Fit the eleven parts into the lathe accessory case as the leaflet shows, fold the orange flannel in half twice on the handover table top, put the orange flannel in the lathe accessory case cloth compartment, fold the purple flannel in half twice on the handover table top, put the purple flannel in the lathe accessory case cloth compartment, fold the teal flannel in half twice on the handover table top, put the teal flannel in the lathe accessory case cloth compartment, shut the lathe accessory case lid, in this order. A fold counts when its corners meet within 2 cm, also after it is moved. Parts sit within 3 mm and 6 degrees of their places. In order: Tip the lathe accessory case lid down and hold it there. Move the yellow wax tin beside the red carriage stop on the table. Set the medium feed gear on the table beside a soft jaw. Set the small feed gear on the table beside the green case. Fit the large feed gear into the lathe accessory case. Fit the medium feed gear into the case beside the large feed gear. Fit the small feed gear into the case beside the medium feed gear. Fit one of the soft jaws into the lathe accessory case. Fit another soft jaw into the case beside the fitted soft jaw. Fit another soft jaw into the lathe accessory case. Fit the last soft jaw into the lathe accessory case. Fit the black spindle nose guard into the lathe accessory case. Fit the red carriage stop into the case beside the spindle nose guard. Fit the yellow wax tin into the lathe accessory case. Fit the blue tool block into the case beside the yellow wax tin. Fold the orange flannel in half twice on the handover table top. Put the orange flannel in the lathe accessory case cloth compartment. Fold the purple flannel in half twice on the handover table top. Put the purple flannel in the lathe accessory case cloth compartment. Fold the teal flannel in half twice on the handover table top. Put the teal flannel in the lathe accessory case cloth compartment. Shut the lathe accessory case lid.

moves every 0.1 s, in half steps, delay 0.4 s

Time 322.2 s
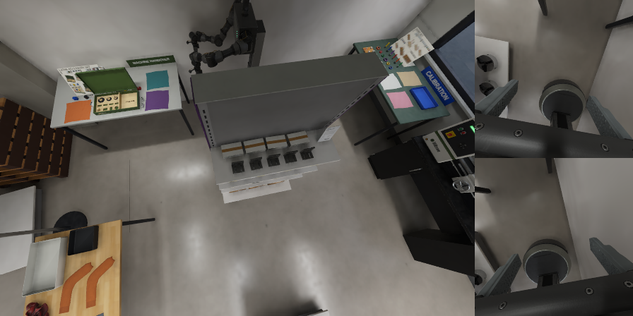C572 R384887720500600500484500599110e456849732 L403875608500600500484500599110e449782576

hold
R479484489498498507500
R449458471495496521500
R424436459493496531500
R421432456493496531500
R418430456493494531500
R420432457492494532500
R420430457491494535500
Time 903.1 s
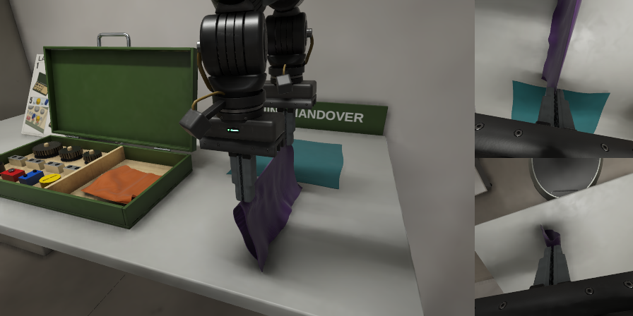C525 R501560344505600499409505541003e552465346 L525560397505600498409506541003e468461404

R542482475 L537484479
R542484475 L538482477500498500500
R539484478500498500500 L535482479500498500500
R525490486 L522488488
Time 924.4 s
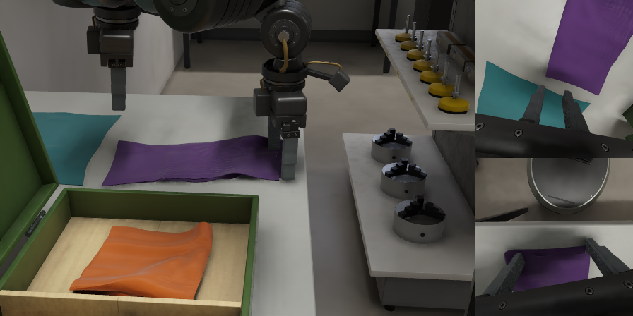C526 R516606462499600501515501401099e503507515 L449583473490599506517507402029e490527416

L497458550525468506500e454466490
L508466543526468500500e454462487
L518476535525470494500e453460485
L525488520521470489500e454458483
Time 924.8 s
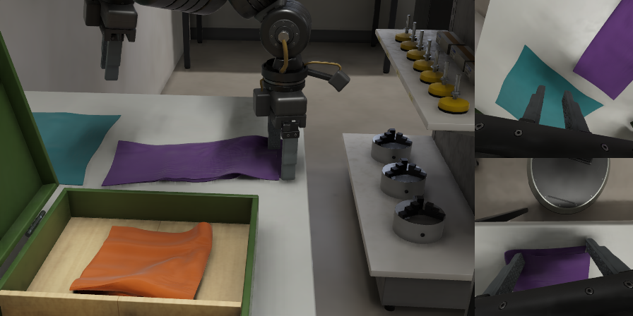C526 R516606462500600501515501401099e503507515 L445573484478596517536524410029e483522414

L532500506517468485500e454454483
L535512489512468481500e456454480
L536522473507468478500e459454479
L535530456502466475500e460454477
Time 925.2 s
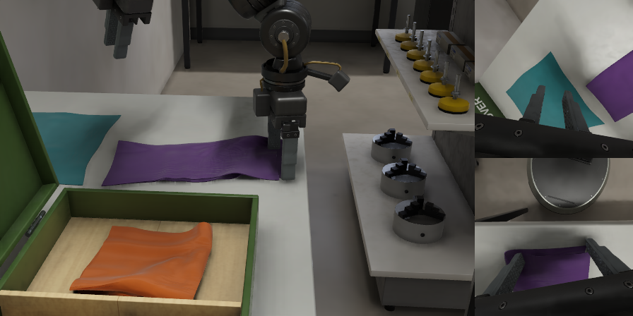C526 R516606462500600501515501401099e503507515 L447567492474593527555538425029e474514412

L534536441497464475500e463454477
L530540426492464476500e465456476
L526540417489464476500e470458476
L520536411486464477500e472460478
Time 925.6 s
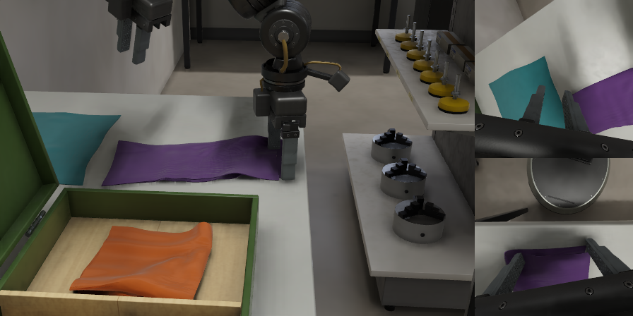C526 R516606462500600501515501401099e503507515 L454570489479593529574534443029e465505408

L516532411484464480500e477462481
L514526414482466484500e482468484
L510520424482470487500e485472486
L509516433484476488500e487476487
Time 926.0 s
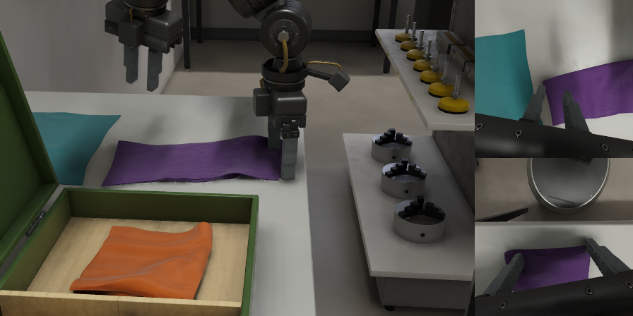C526 R516606462500600501515501401099e503507515 L460578474489598519591518463029e458496403

L505512444488480490500e489480488
L502508459492484495500e493486493
L502504478495492497500e497492498
hold
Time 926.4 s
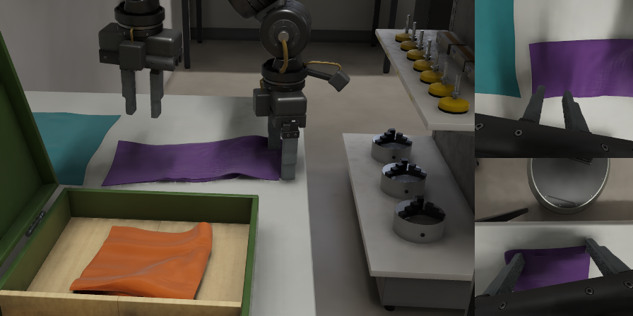C526 R516606462500600501515501401099e503507515 L463583457496600506598505483029e454490399

L501500498498500499500
L500500500
hold
hold
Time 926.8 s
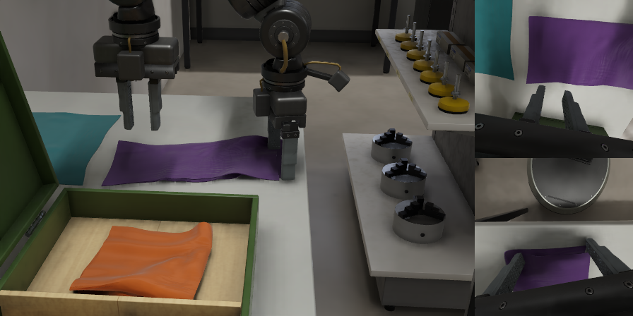C526 R516606462500600501515501401099e503507515 L463585449500600500600500492029e452487397

hold
R500494500
R500484500
R500478500
R500476500
R499478502
